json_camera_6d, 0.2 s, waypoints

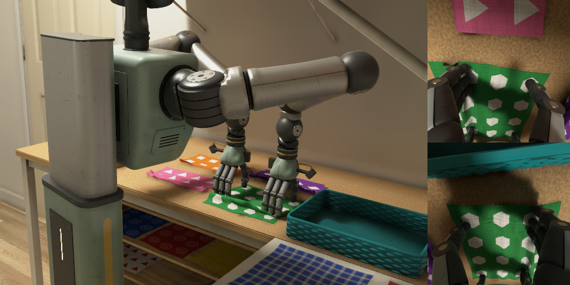R 208 182 1447, -3 96 27, -61 20 -77, 107, tips 0 -63 145, 23 66 146, 0 62 147, -23 62 147. L 64 146 1556, -3 96 28, 62 -21 76, 101, tips 0 60 146, 23 -60 147, 0 -59 147, -23 -59 147. Base. Camera 1373, 3 -96 -28
{"right": {"position": [0.208, 0.182, 1.447], "rotation": [0.791, 0.192, -0.581, -0.612, 0.199, -0.766], "gripper": 0.107, "thumb": [0.000, -0.063, 0.145], "index": [0.023, 0.066, 0.146], "middle": [0.000, 0.062, 0.147], "ring": [-0.023, 0.062, 0.147]}, "left": {"position": [0.064, 0.146, 1.556], "rotation": [-0.787, -0.196, 0.585, 0.616, -0.207, 0.760], "gripper": 0.101, "thumb": [0.000, 0.060, 0.146], "index": [0.023, -0.060, 0.147], "middle": [0.000, -0.059, 0.147], "ring": [-0.023, -0.059, 0.147]}, "base": [0.000, 0.000, 0.000]}

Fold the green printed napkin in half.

{"right": {"position": [0.208, 0.184, 1.447], "rotation": [0.791, 0.192, -0.581, -0.611, 0.203, -0.765], "gripper": 0.088, "thumb": [0.000, -0.050, 0.147], "index": [0.023, 0.058, 0.148], "middle": [0.000, 0.056, 0.148], "ring": [-0.023, 0.057, 0.148]}, "left": {"position": [0.064, 0.147, 1.556], "rotation": [-0.787, -0.197, 0.585, 0.616, -0.208, 0.760], "gripper": 0.083, "thumb": [0.000, 0.048, 0.146], "index": [0.023, -0.054, 0.147], "middle": [0.000, -0.053, 0.147], "ring": [-0.023, -0.053, 0.148]}, "base": [0.000, 0.000, 0.000]}
